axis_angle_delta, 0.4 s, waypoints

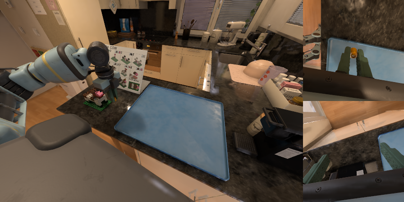R 289 -286 1168, 0 0 -100, 0 100 0, 110. L 385 390 1056, 0 -1 -100, 100 7 0, 14. Base. Head 30 43. Camera 149 41 1387, 64 36 -68, 49 -87 0

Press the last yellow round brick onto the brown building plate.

right position: 0.0 0.0 0.0
left position: -0.7 12.6 3.5; rotation: 0.94 0.29 0.19 0.3; gripper: 0.7
base: 0.0 0.0 0.0
